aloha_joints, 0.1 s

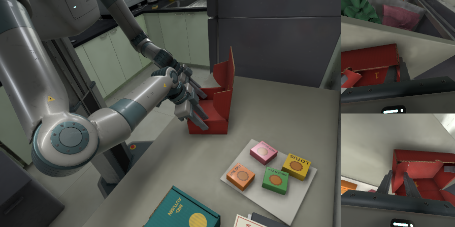R joints 32 42 -74 115 20 -67 81, 508 -165 56, 42 15 -89, 7 98 19, 38. L joints 12 18 -58 107 -14 -76 59, 510 49 34, 63 -4 -78, 7 100 1, 9. Torso joints 915. Base. Camera 524 -706 585, -19 74 -65, 98 10 -18
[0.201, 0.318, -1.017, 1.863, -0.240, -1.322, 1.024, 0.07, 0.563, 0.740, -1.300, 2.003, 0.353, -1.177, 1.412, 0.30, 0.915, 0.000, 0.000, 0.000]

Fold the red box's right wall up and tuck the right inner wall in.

[0.201, 0.314, -1.018, 1.857, -0.239, -1.319, 1.026, 0.06, 0.500, 0.676, -1.368, 2.000, 0.042, -1.313, 1.491, 0.26, 0.915, 0.000, 0.000, 0.000]
